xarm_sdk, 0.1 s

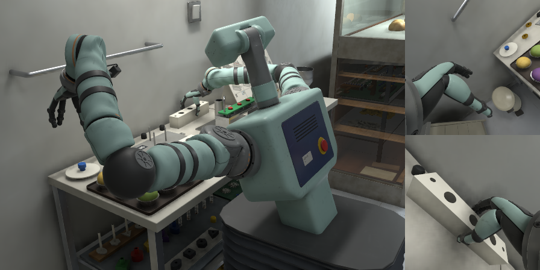R 700 -363 38, 16 2 -99, 98 9 16, 57, tips 13 4 105, 20 74 106, 5 74 105. L 419 421 272, 0 0 -100, -100 -9 0, 81, tips 13 10 103, 18 -89 104, 3 -90 105. Base. Camera -380 952 592, 57 -74 -37, -80 -60 -4
right.set_servo_cartesian([700.2, -362.9, 38.4, 171.0, -0.1, 95.1])
right.set_gripper_position(600)
right.move_thumb(12.8, 4.3, 104.7)
right.move_index(20.3, 73.8, 105.6)
right.move_middle(5.4, 73.7, 105.4)
left.set_servo_cartesian([418.9, 421.2, 272.5, 179.8, 0.2, -85.0])
left.set_gripper_position(850)
left.move_thumb(12.7, 10.3, 103.3)
left.move_index(17.8, -89.0, 104.3)
left.move_middle(3.4, -89.5, 105.2)
base.move(0.0, 0.0, 0.0)

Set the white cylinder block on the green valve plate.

right.set_servo_cartesian([700.4, -362.6, 38.8, 171.0, -0.1, 95.1])
right.set_gripper_position(515)
right.move_thumb(12.8, 8.3, 104.7)
right.move_index(20.3, 69.8, 105.5)
right.move_middle(5.4, 68.6, 105.4)
left.set_servo_cartesian([418.9, 421.3, 272.4, 179.8, 0.2, -85.0])
base.move(0.1, 0.1, 0.0)
